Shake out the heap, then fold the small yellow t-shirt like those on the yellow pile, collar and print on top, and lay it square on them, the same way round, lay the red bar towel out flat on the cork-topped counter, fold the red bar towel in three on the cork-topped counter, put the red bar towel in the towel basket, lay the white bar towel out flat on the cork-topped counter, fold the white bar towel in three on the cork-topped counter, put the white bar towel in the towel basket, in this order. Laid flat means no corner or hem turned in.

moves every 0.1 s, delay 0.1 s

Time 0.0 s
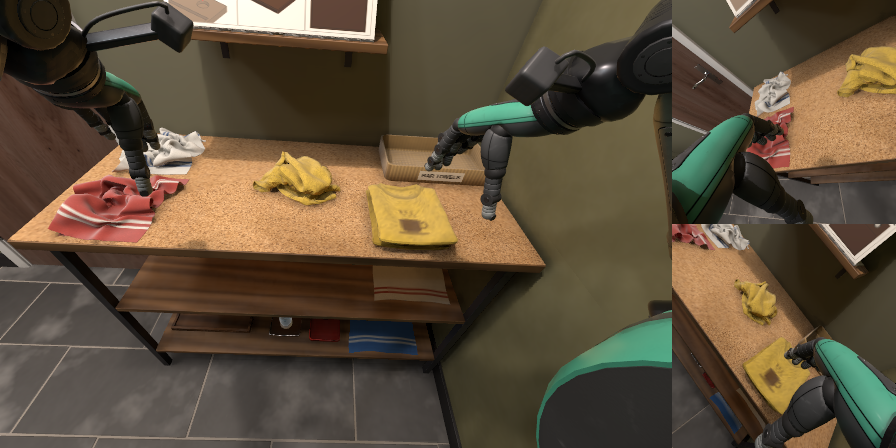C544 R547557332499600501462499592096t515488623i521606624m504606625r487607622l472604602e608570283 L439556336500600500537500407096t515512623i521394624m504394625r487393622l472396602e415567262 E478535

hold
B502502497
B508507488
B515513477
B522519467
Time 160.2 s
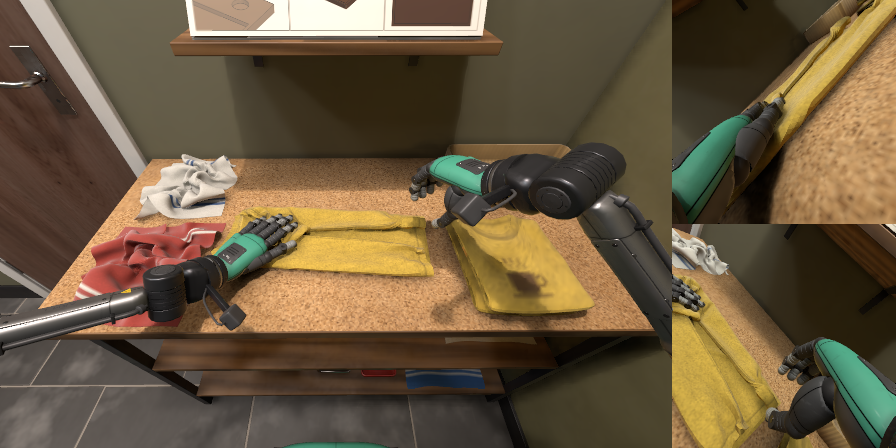C547 R539585338489597524460474588045t515516624i521576625m504577625r487578622l472579609e604586250 L467626336521591535452541423030t556396574i526357597m504347602r482355598l460377585e381558254 E500538

L500500500
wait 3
Li501500500
hold
hold
L500495500
L500488500
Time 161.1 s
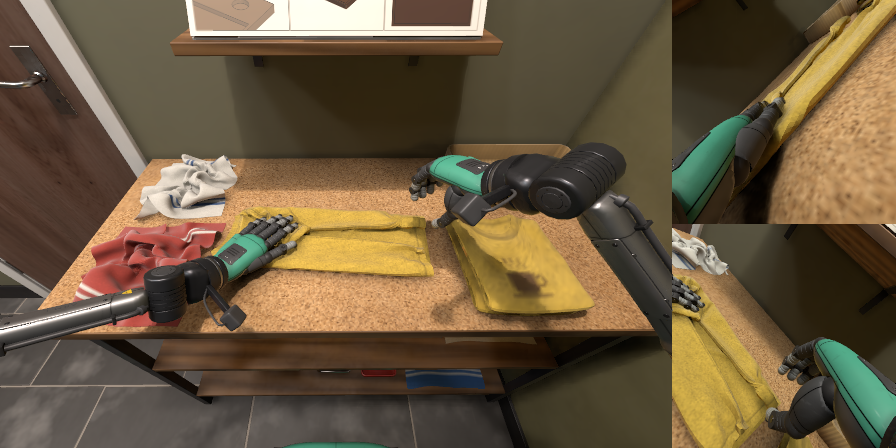C547 R539585338489597524460474588045t515516624i521576625m504577625r487578622l472579609e604586250 L467625336521591535452541423030t556396574i527357597m504347602r482355598l460377585e381558254 E500538

L500481500
L500478500i499500500
L500476500
L500475501
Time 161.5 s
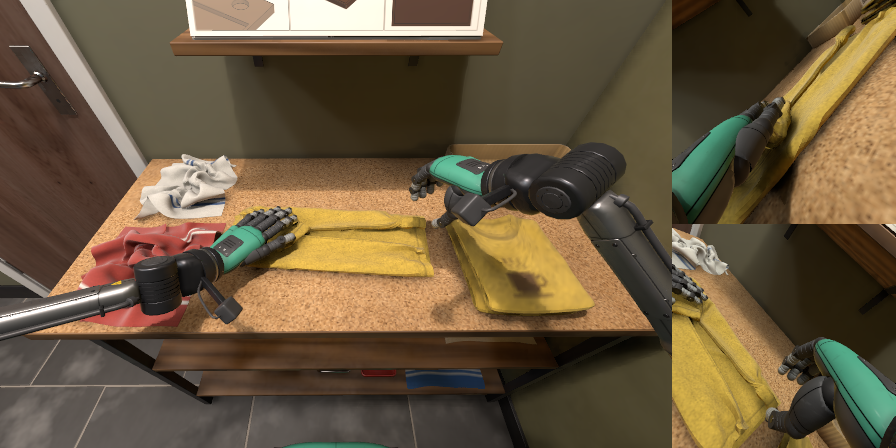C547 R539585338489597524460474588045t515516624i521576625m504577625r487578622l472579609e604586250 L467617336521591534451541423030t556396574i527357597m504347602r482355598l460377585e379553254 E500538

L501474502
L505474503499502500500
L511474507498504501500
L517474511498506502500
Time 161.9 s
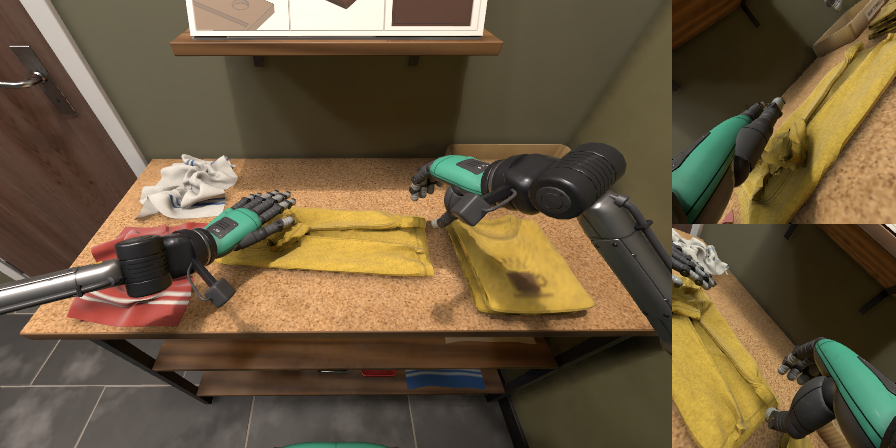C547 R539585338489597524460474588045t515516624i521576625m504577625r487578622l472579609e604586250 L467608337522592534450540423030t556396574i526357597m504347602r482355598l460377585e379549254 E500538

L524474516497508503500
L530473519496510504500e517480536
L534473522495512504500
L536474523495513504500
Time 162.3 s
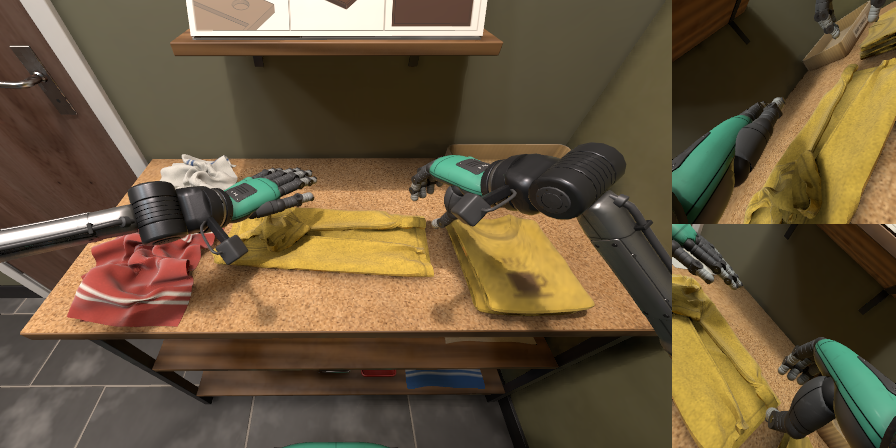C547 R539585339489597524460474588045t515516624i521576625m504577625r487578622l472579609e604586250 L479596344520595525438532429030t556396574i526357597m504347602r482355598l460377585e386540270 E500538

L532479519495511504500
L524484514496508503500
L512491507498504501500
L503496502
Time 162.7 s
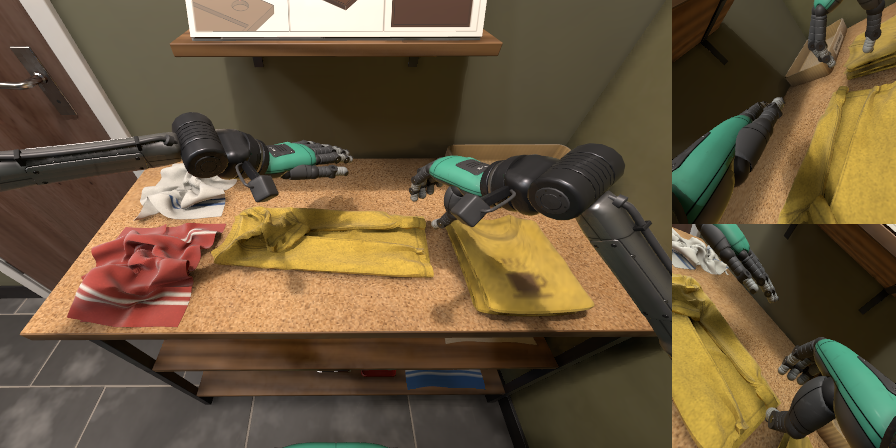C547 R539585338489597524460474588045t515516624i521576625m504577625r487578622l472579609e604586250 L490589350518597516426524437030t556396574i526357597m504347602r482355598l460377585e395535280 E500538

hold
hold
hold
Lt510508504i499505505m500502502
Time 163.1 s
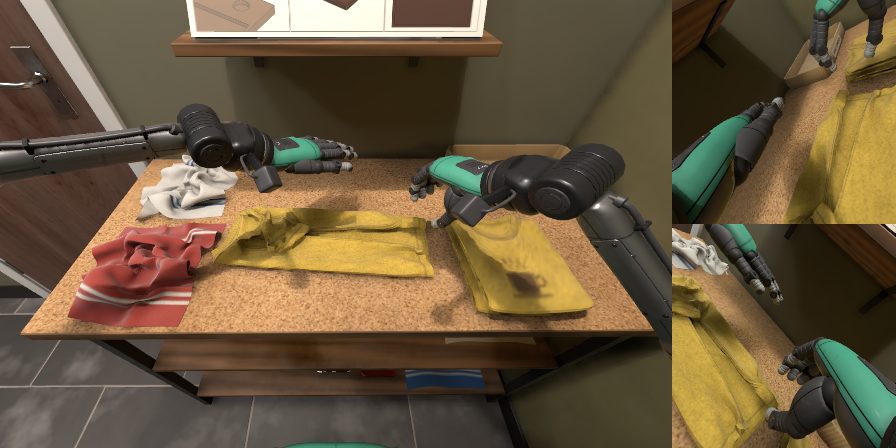C547 R539585339489597524460474588045t515516624i521576625m504577625r487578622l472579609e604586250 L491588351518597515426524438030t556396574i526357597m504347602r482355598l460377585e395535281 E500538

Lt522533520i498512512m500511510r501506506l500501502
Lt514562538i496526521m500525518r502513512l503503505
Lt480584544i496528520m500537519r504528519l507509511
Lt441585530i497520513m500532512r504524515l510516514
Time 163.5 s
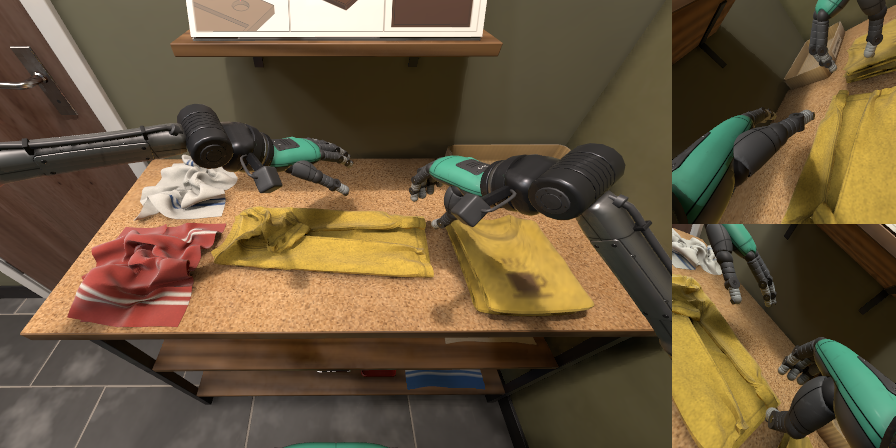C547 R539585339489597524460474588045t515516624i521576625m504577625r487578622l472579609e604586250 L491588351518597515426524438054t577439602i523375614m504365617r484365607l462379588e395535281 E500538

Lt450555512i499512506m500521505r502518509l507511510
Lt467529499i499508504r501513505
Lt489511497i500505502l502503503
Lt493505498l502503502
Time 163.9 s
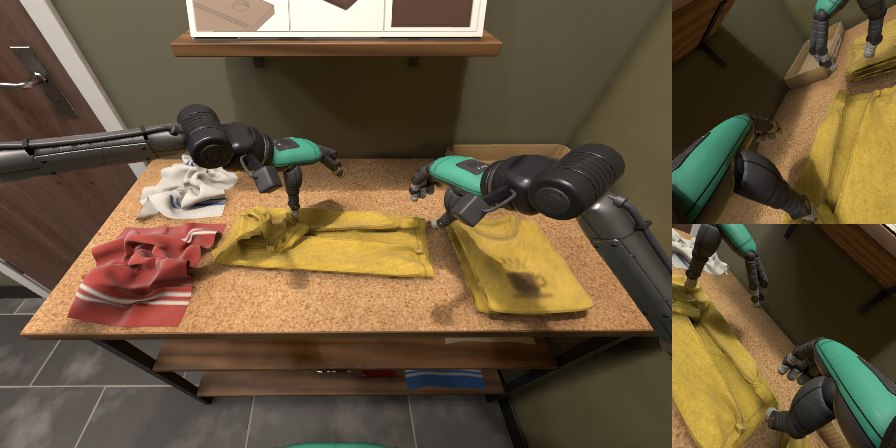C547 R539585339489597524460474588045t515516624i521576625m504577625r487578622l472579609e604586250 L491588351519597515426524438096t518511624i521394624m504393625r487392621l471394601e395535281 E500538

R500500499500499499500t500502500i500499500m500499500r500498500l500499500 L502500500t497494501i500503501m500504500r500504501l501503502
R500501498499496499500t501505500i500497500 L507501500500502501500t498488501i500506500m500509500r500508500l501506504
R501503497499493499500t500501500i500499500 L513502500500505502500t499484501i500511500m500513500r500512500l500509505
R502505497499489498500t500505500i500497500l500499500 L520504501499506502500t500487500i500511500m500513500r500511500
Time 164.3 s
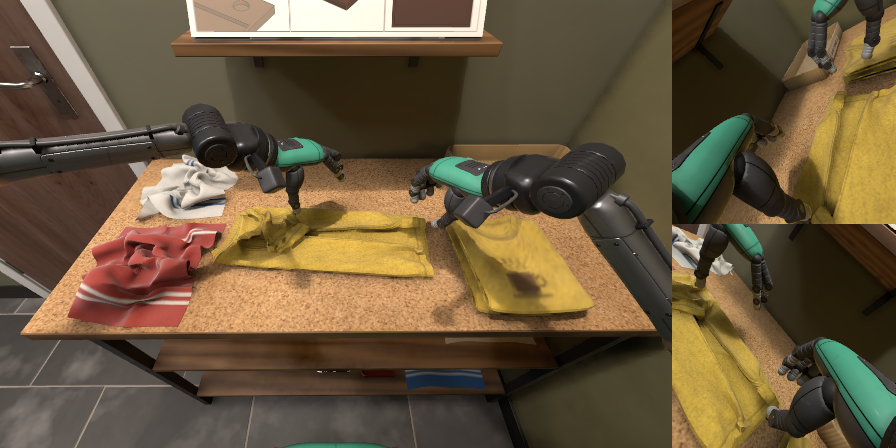C547 R539586338489597522456475586041t515519624i521575625m504576625r487576622l472579609e604586250 L494588351518597515424523439088t515503624i521401626m504399625r487399622l472399604e397535282 E500538

R501507496498486497500t500499500i500501500 L526505501498507503500t500488500i500511500m499512500r500512500l500508503
R501507495497486497500 L528506501499508503500t500488500i500512500m499512500r500512500l501510503
R501507494497485497500 L528505502499509503500t500493500i500511500m500512500r500512500l501509502e524500516
R502507494498485497500 L527505501499509503500t500495500i500505500m500505500r500506500l500508501e526500516
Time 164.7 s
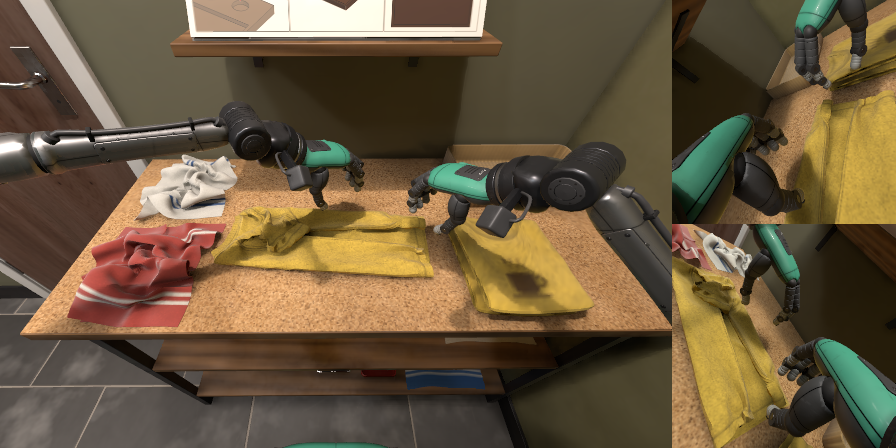C547 R540589336490598517438480576041t515519624i521575625m504576625r487576622l472578609e607583250 L504591351515598511417519448056t515487624i521417625m504416625r487415622l472411609e405536288 E500538

R502507495498485497500 L527505501499508504500t500497500i500505500m500505500r500505500l500505500
R501507495497485498500 L527506501499508503500i500502500m500501500r500504500l500505500
R501507495497485497500 L527506502499508503500t501487498i500508499m500504499
R501507495498485497500 L527505502499508503500t500499500i500502500m500501500
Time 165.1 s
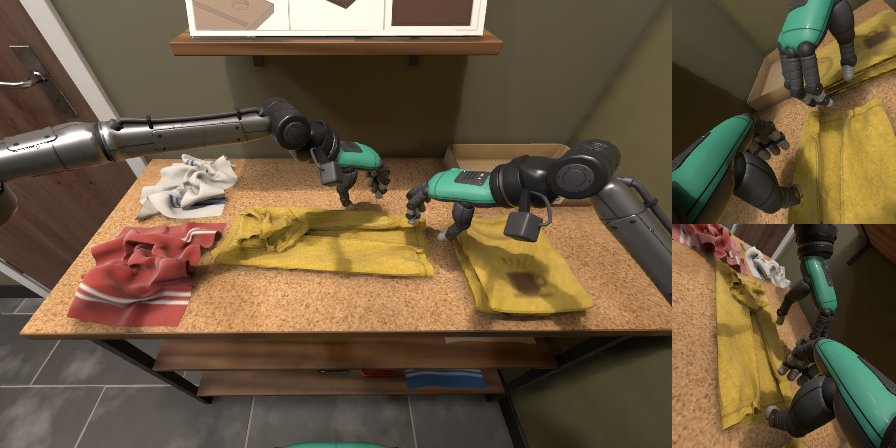C547 R540592333491599511422486561042t515519624i521575625m504576625r487576622l472578609e609581251 L516593352511599507410513459046t515483624i521422625m504421625r487422622l473419609e416536295 E500538

R501507495498485497500 L528505501499509503500t500490498i500507499m500504499l500501500
R501507494497486497500 L528505501499509503500t499506501i500497501m500500501
R501507494497486497500 L527506501499508503500e533503507
R500507495498485497500 L527506501499508503500i500496500
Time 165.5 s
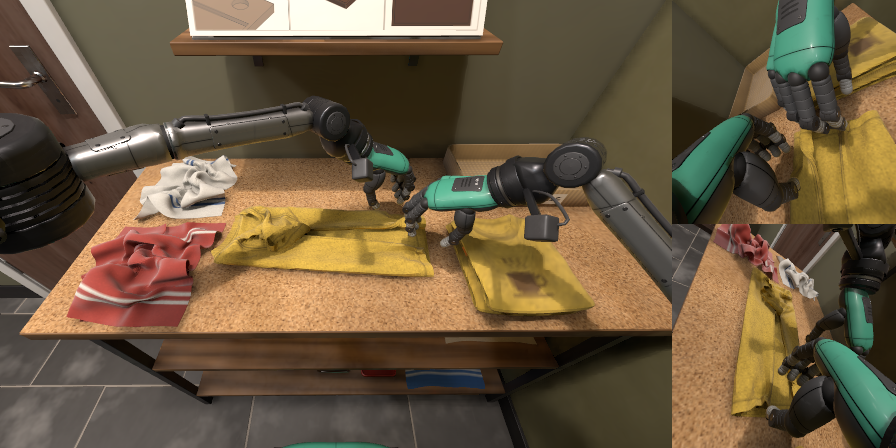C547 R541596330494600506408493540042t515519624i521575625m504576625r487576622l472578609e608579255 L529596352507600503404507473042t515480624i521424626m504423625r487423622l473420609e434540300 E500538

R500507495498485497500 L528505501499508504500
R501507495497485497500 L528505500499508504500
R501507495497486497500 L526505501499508503500
R500506495498489498500 L521504501499506502500
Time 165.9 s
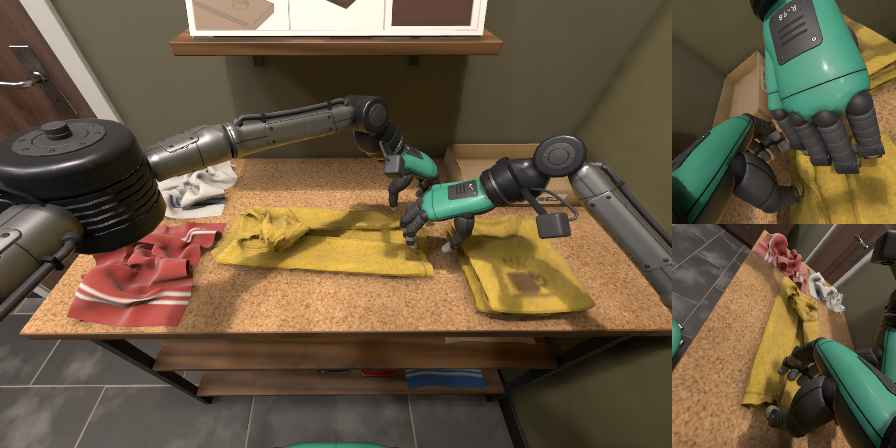C547 R541599328498600502402498521042t515519624i521575625m504576625r487576622l472578609e607579258 L540598352502600501401502484045t515483625i521423625m504423626r487423622l473420609e446542301 E500538

R500503497499492499500 L515503500500505502500
R500502498499495499500 L508501499
hold
hold
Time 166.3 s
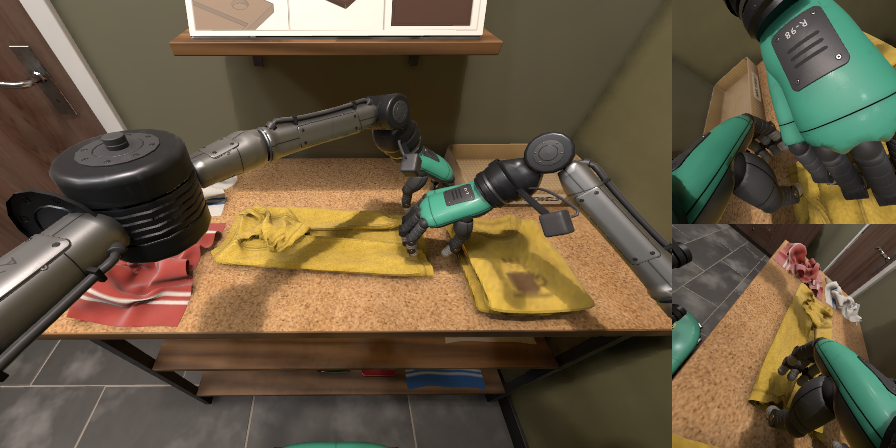C547 R542601327500600500401500510042t515519624i521575625m504576625r487576622l472578609e606579260 L545599352500600500401500490045t515483625i521423625m504423626r487423622l473420609e457544299 E500538

hold
hold
R500502499 L500502500
R500504499 L501505500
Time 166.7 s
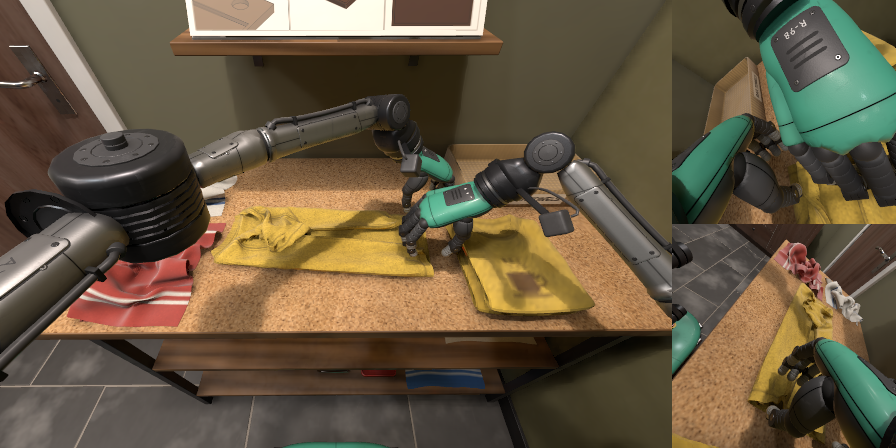C547 R542601327500600500401500510042t515519624i521575625m504576625r487576622l472578609e606579260 L545599353500600500401500490045t515483625i521423625m504423626r487423622l473420609e457544299 E500538

R500507500500500501500 L501508500500501500500
R501509500500499501500 L501510500
R501510499500499501500 L500512500500501500500
R500510499500499501500 L500511501
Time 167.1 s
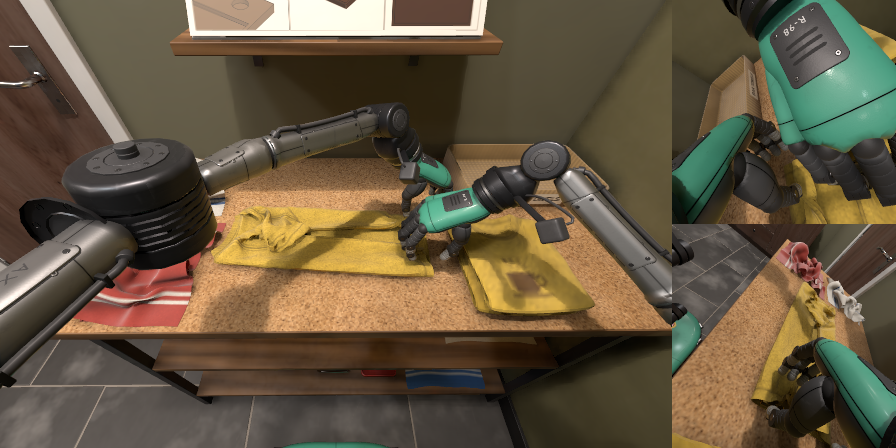C547 R542604327499600500400499509042t515519624i521575625m504576625r487576622l472578609e606579259 L546603353500600500400500491045t515483625i521423625m504423626r487423622l473420609e459546299 E500538

R500510499 L501511500500501500500
R500510499500499501500 L501511500
R500510499 L501511500500501500500
R500509499501499501500 L500510500
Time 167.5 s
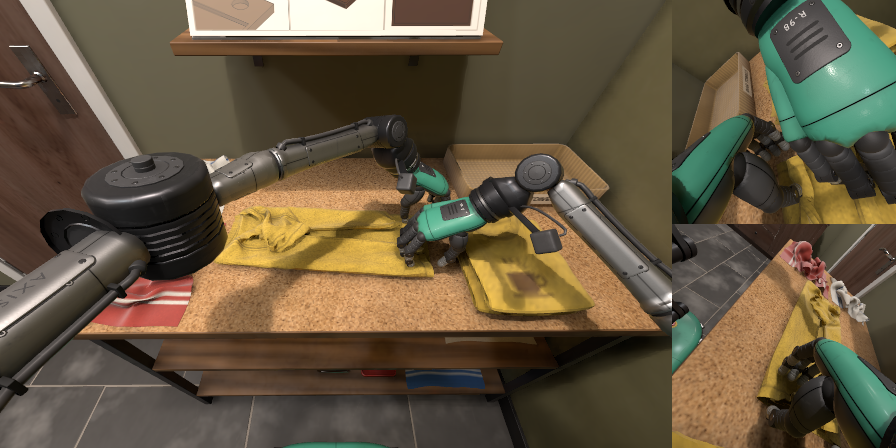C547 R542609327497600500400497508042t515519624i521575625m504576625r487576622l472578609e605581257 L546609353500600500400500492045t515483625i521423625m504423626r487423622l473420609e461549298 E500538

R500507500 L500509500500501500500
R501505500m500500501 L500506500
L501503500
R500501500
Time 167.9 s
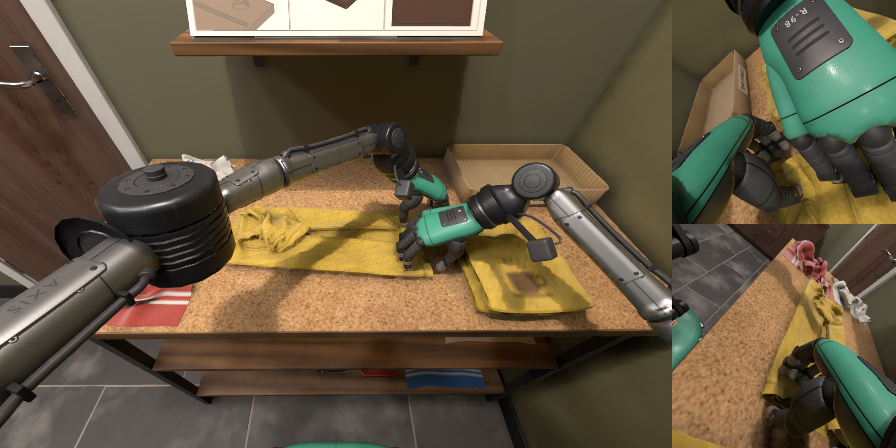C547 R542611327497600501400497507042t515519624i521576625m504576625r487576622l472578609e606582256 L547611353500600500400500493046t515483625i521423625m504423626r487423622l473420609e463550297 E500538

Rm500499500
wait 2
Rt500504500i500495500m500495500r500495500l500494500 L499503500t500494500i500504500m500505500r500505500l500504500
R500501500
Rt500504500i500495500m500495500r500495500l500495500 Li500504500m500506500r500505500l500504500
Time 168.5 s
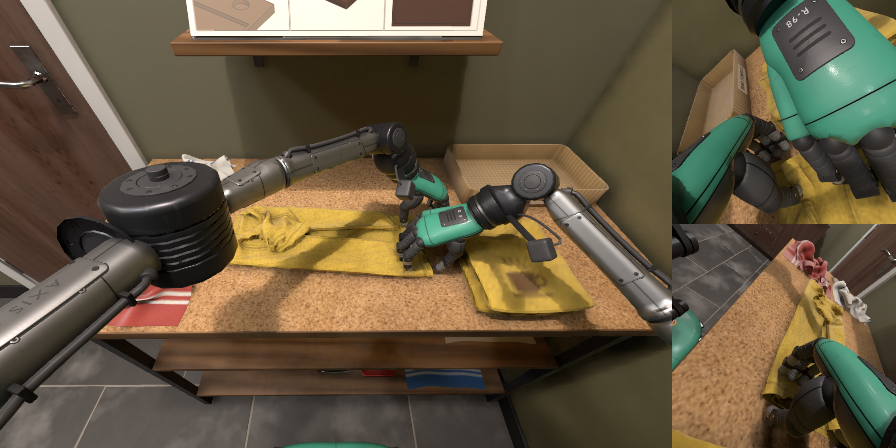C547 R542611327497600501400497507038t515520624i521573625m504573625r487573622l472575609e605582256 L546611353500600500400500493042t515483625i521425625m504425626r487425622l473423609e463550297 E500538

Rt500503500i500495500m500495500r500494500l500495500 Lt500494500i500504501m500506500r500505500l500504500
Rt500503500i500495500m500495500r500494500l500495500 Lm500506500r500505500l500505500
Rt500503500i500495500m500495500r500494500l500495500 Lt500494500i500505500m500506500r500505500
Rt500504500i500494500m500495500r500494500l500495500 Lt501494500i500507500m500506500r500505500l500505500
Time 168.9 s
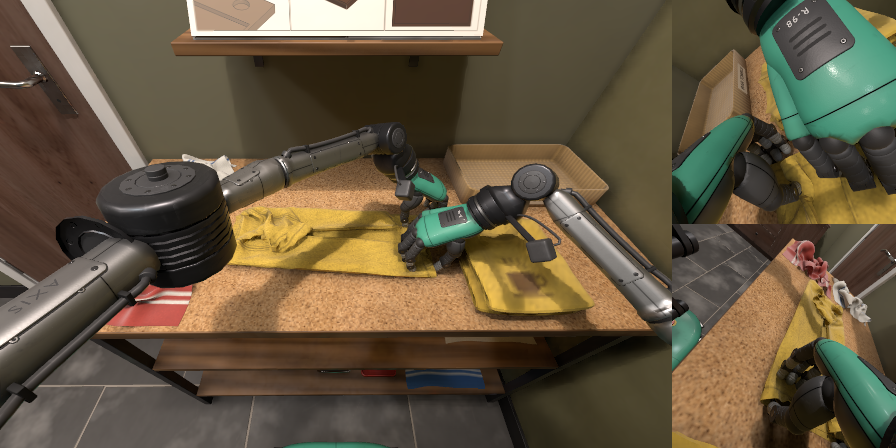C547 R542612327497600501400497507028t515524624i521567626m504568625r487566622l472568609e606582256 L546611353500600500400500493033t514480625i521430626m504433626r487432622l472428609e463550297 E500538

Rt500504500i500494500m500495500r500494500l500495500 Lt501493500i500507500m500506500r500505500l500505500
Rt500504500i500494500m500495500r500494500l500495500 Lt501493500i500506500m500506500r500505500l500505500
Rt500504500i500494500m500495500r500494500l500495500 Lt500492499i500507499m500506499r500505500l500505500
Rt500504500i500493499m500495500r500494500l500495500 Lt500492499i500507499m500506499r500506500l500506500
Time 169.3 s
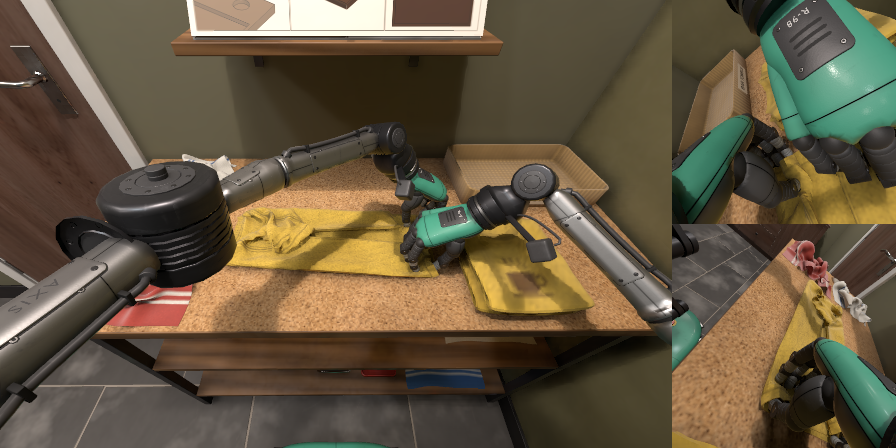C547 R542611327497600501400497507018t515528624i521561626m504562625r487559622l472562609e606582256 L546611353500600500400500493022t515476625i521438626m504440626r487438622l472434609e463550297 E500538

Rt500504500i500493499m500495500r500494500l500495500 Lt500492499i500506500m500506500r500506500l500506500
Rt500504500i500494500m500495500r500494500l501495500 Lt501498499i500505500m500505500r500506500l500506500
Rt500505500i500495500m500495500r500494499l501495500 Li500505500m500505500r500506500l500506500
Rt499505500i500494499m500495500r500494499l500495500 Li500506500m500506500r500506500l500506500
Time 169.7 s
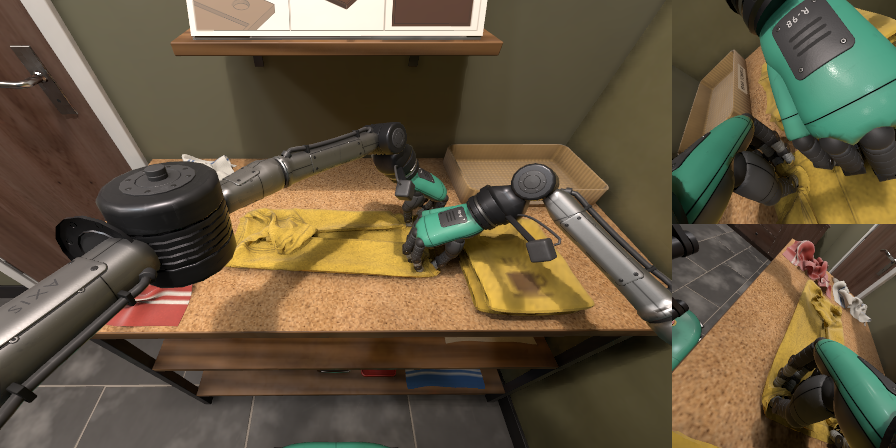C547 R542611327497600501400497507007t516533624i521554626m504556625r487552622l472556609e606582256 L546611353500600500400500493011t514472624i521445626m504446626r487445622l472442609e463550297 E500538

Rt499505500i500493499m500495500l500495500 Li500505499m500506499r500506500l501506500
Rt500506500m500495500l500496500 Li500506498m500505499r500505500l501506500
Rt500507500m500495500 Lt501487498i499507498m501504498
Rt500508499m500494499 Lt503474492i499511495m501506496l500503500
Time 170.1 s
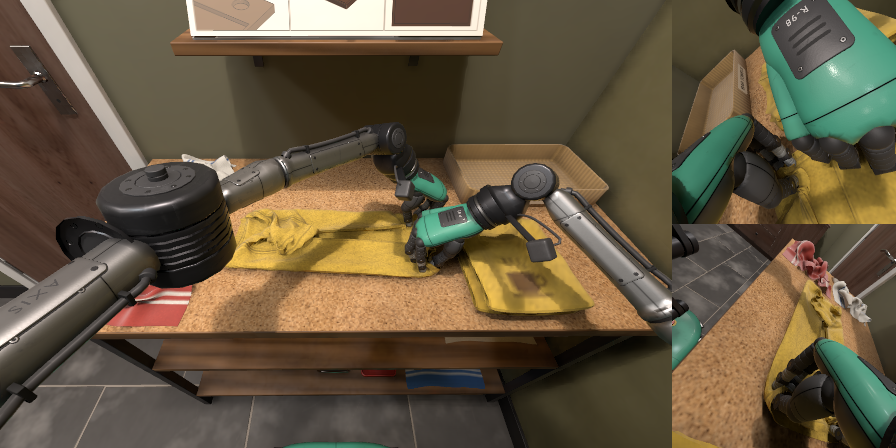C547 R542611327497600501400497507001t515535625i522550625m504552626r487547621l472550609e606582256 L546611353500600500400500493007t515473624i521451625m504451625r487451622l472448610e463550297 E500538

Rt501512496i499495498m501496498 Lt504465486i498516492m501508495
Rt503525490i498488495m501493496 Lt504467486i498517492m501509495
Rt504535483i497482492m501490495
R501502500t505537481i497480490m501489494 Li498519491m500510495
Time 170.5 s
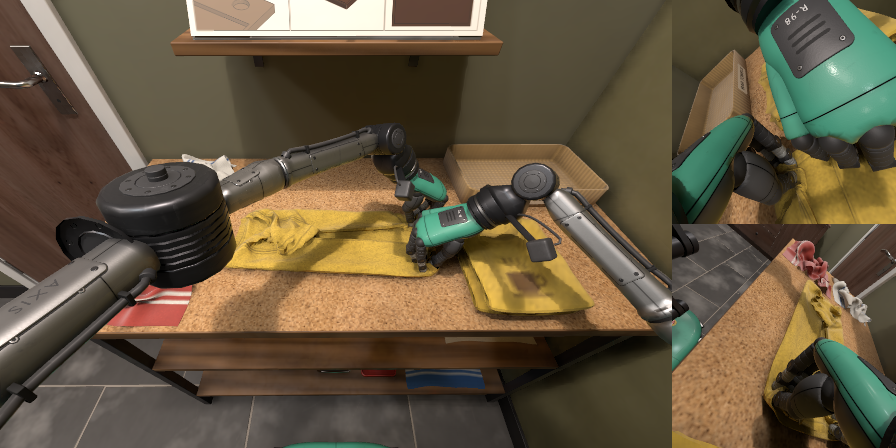C547 R542611327497600501400497507000t515538625i521550625m504550626r487547621l472549609e606582256 L546611353500600500400500493000t515467624i521451625m506451625r487453622l472451610e463550297 E500538

Lt504468486m498511495
Rm502490495
Lt504467485i498520490
Lt504467485
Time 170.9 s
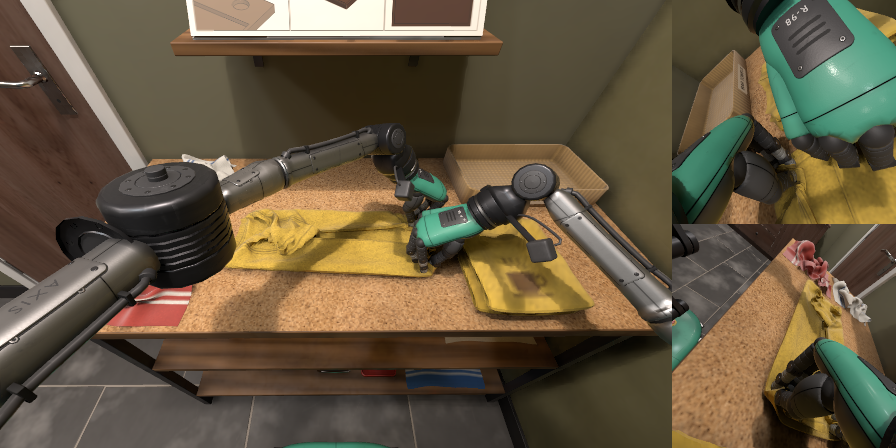C547 R542611327497600501400497507000t515540625i522549625m505550626r487547621l472549609e606582256 L547611353500600500400500493000t515466624i520451625m502453625r487453622l472451610e463551297 E500538

Ri496481491
Lt504467485
hold
hold
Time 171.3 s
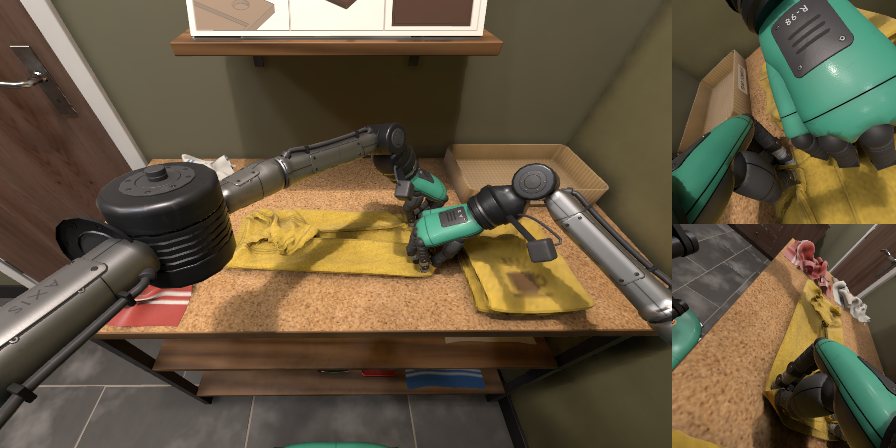C547 R542611327497600501400497507000t515539625i522548625m505550626r487547621l472549609e606582256 L546611353500600500400500493000t516466624i522451625m502453625r487453622l472451610e463551297 E500538

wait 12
R497496501 L496496501500499498500
R493489501 L492489501500499496500e479494506
R487481502499500499500 L487482502501498494500t503467485
R484476502499500498500 L483478502501497493500
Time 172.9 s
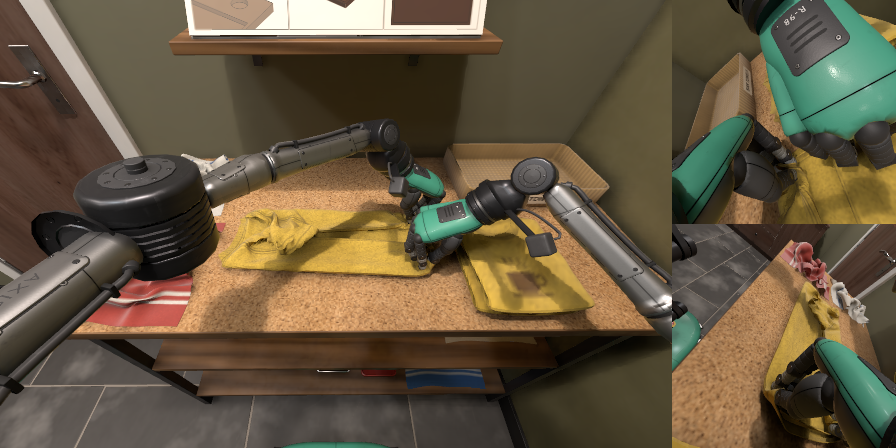C548 R540608327497600500400497507000t515539625i522548625m505550626r487547621l472549609e605581257 L544608353504600500400504492000t516465624i522450626m503455625r487453622l472451610e458549298 E500538

R482477501500500498500 L481477501500497492500
R480480501500500498500 L480479501500497492500
R479482502500500497500 L478482502501497493500
R478482503500500497500 L477484502501497493500
